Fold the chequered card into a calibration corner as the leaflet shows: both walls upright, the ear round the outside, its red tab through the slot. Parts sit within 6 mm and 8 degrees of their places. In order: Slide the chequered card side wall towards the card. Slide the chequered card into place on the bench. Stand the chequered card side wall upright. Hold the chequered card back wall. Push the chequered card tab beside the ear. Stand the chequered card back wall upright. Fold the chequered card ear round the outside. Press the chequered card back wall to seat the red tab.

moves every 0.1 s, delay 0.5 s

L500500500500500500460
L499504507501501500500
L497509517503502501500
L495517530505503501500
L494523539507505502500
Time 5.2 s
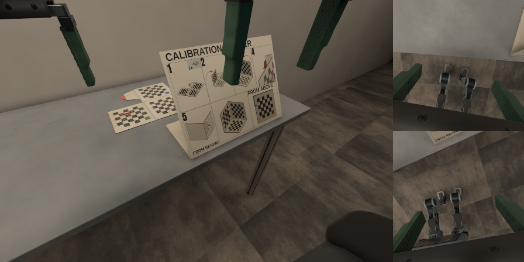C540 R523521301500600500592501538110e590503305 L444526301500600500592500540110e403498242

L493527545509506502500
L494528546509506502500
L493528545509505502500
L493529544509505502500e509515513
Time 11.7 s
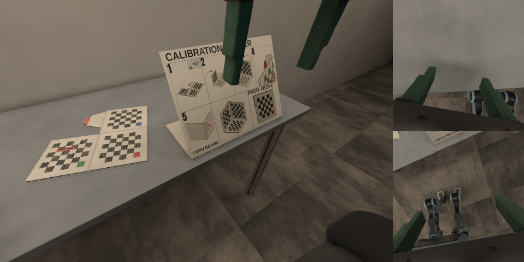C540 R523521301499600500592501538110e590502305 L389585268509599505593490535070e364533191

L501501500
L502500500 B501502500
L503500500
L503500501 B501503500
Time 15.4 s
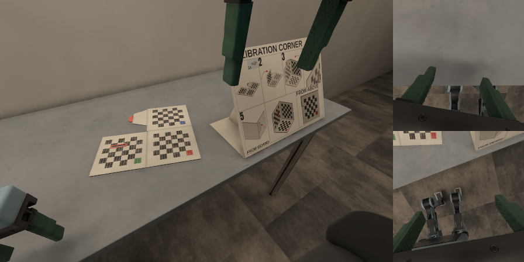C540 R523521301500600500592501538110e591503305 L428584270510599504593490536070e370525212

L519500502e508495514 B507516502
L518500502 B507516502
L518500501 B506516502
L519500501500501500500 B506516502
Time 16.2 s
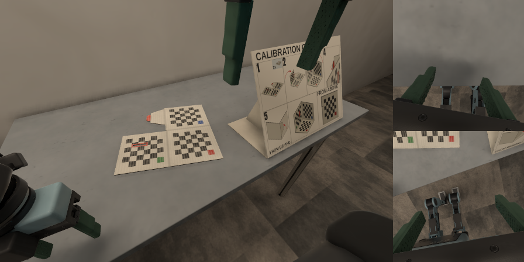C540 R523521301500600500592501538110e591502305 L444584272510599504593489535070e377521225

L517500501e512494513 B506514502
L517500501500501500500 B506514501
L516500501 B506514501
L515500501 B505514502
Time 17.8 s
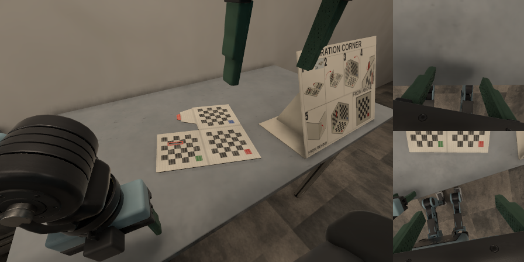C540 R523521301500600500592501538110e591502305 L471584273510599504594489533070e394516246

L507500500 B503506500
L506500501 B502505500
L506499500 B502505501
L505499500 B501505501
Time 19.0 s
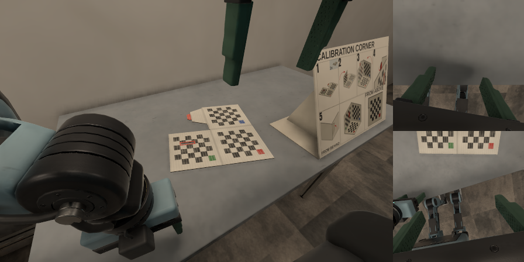C540 R523521301500600500592501538110e590503305 L480584274510599504594490533070e402515252

R504508509500501500460 L501500507500501500500
R508516519500502500460 L502500515500503500500
R513526528500503500460 L503501523500505500500
R516532534500504500500 L504500529500506500500
R517536536500505500500e520524502 L504500531500507500500
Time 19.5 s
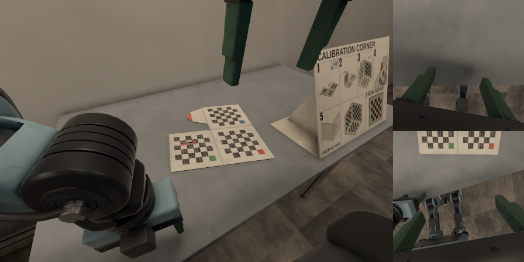C540 R523521301500600500592501538110e590503305 L480584274510599503594490532070e402515252

R516537536500505500500e517522501 L504500531500507500500
R515537534501504500460e516521500 L504501530501506500500
R515539533501504500460 L504500531501506500500
R514541531501505500463 L504500530500506500500
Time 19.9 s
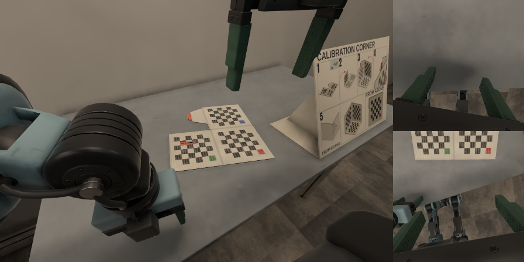C540 R526527308499600500593501536110e594508306 L481584280510599503595490528070e404517254

R513543529500505500500 L505500531500507500500
R512545526500504500500 L504501531501507500500
R511547523501504500500 L504501531501506500500
R508549519501505500500e508518498 L504500531501506500500e521504510
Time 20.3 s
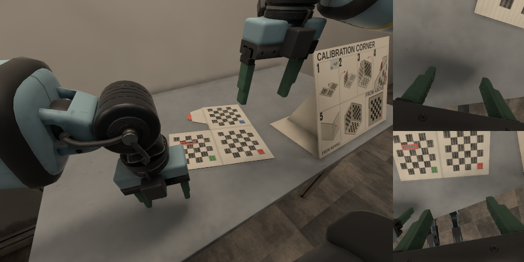C540 R533543323500600499596501529077e601518307 L483584293510599502598489519070e409521258

R506548514500505500500e506515499 L504500529501506500500
R504540509500503500500e505513500 L503500524501505500500
R502529504501502500500e503510499 L502501518500504500500
R500516501 L501500509
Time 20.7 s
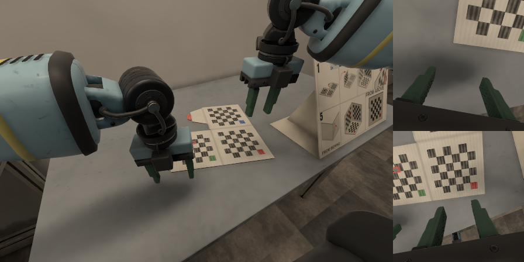C540 R539561335500600499597500523040e606528307 L484584306511599500599489509070e415524263

hold
hold
L500500500
R500501500 L500501500500501501500
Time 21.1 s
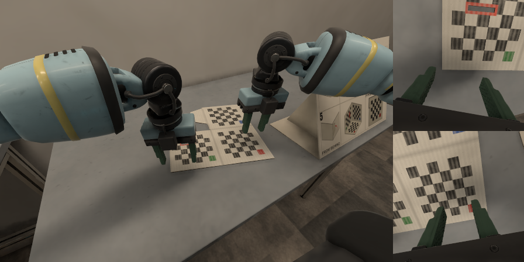C540 R542581342500600499599500517040e609535307 L486584318511599500599489500070e424527266

R500507500 L499507493500507502500
R500514499 L498514487501513504500
R499517499 L497520488501516505500
R499517499 L498521492500515505500
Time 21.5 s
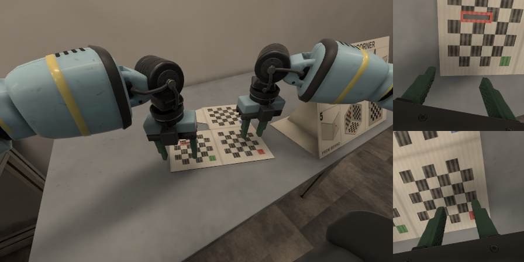C540 R542585342500600500599500516040e609536307 L486584320511599500599489498070e426527267

R500515500 L500517496500509503500
R501511500 L502511499500503501500
R500507500 L503505501
R500507500 L505502501
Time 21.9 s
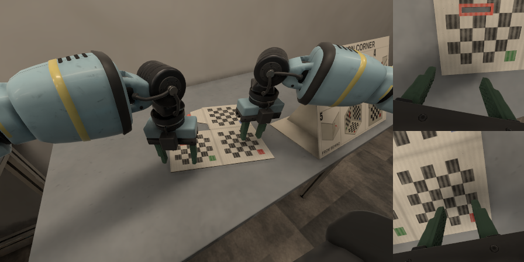C540 R542588342500600500599500516040e609537307 L486587318507600499599493488070e425528267

R500507500499500500500 L506502502
L506502502
hold
hold
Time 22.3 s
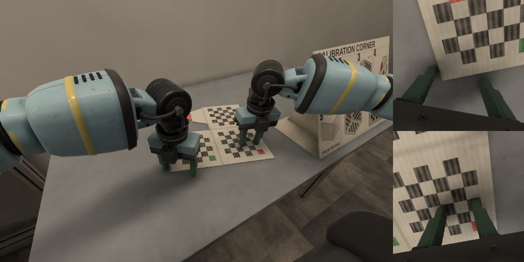C540 R542594342500600500599500516040e609540307 L486594316502600499597497474070e426531268

L504500501500500496500
L505498502501499495500
L505497502504496493500
L505495503508493493500
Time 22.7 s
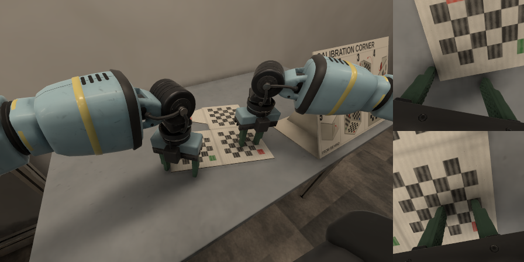C540 R542594342500600500599500516040e610540307 L487594316501600499597498475071e427531269

L506492504511491494500
L506491504514489496500
L506489505515488496500
L506487505515489496500
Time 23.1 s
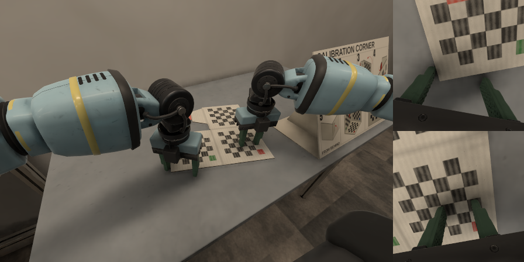C540 R542594342500600500599500516040e610540307 L487594316504600499597496476071e426531268

L507483505514489495500e494482493
L508480505514489494500
L510477505514489492500
L512473506513490490500
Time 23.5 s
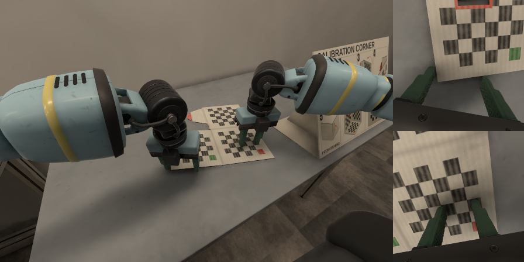C540 R542594342500600500599500516040e610540307 L488591318509598516599493489071e420528266

L517469507509491488500
L521469510506492487500
L525477513503496491500
L526487514
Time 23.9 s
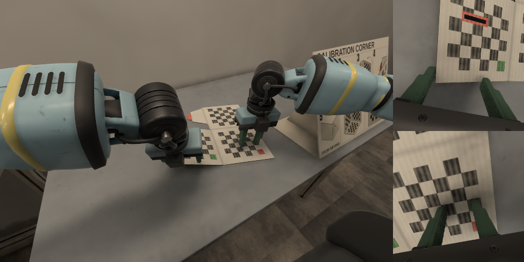C540 R542594342500600500599500516040e610540307 L489585319509592538599489504071e418521263

L524496513
L522503512501500499500
R499507499499500500500 L518507512
L511502508
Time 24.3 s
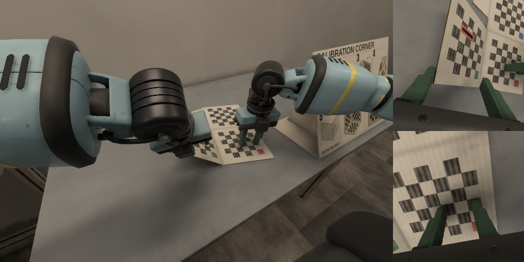C540 R542594342500600500599500516040e610540307 L495572322515584553595473516071e417517262

L505500504
L502502503
hold
hold
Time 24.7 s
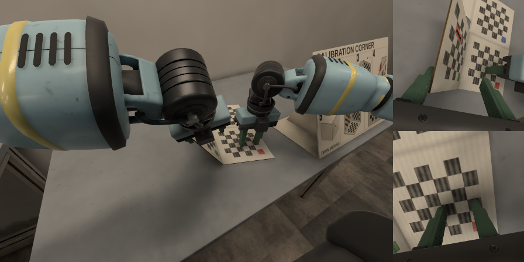C540 R542594342500600500599500515039e609540307 L504569327517583554594470517070e426517265

L500500501
hold
L500500501500500500460
L501500502500501500460
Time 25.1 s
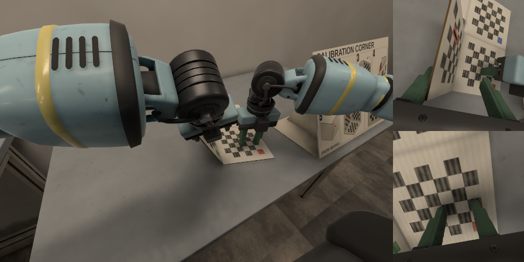C540 R542594342500600500599500515039e610540307 L507569329517582554594470517070e429518266

L501500503500501500460
L501501502500500500460
L500501501500500500462
hold
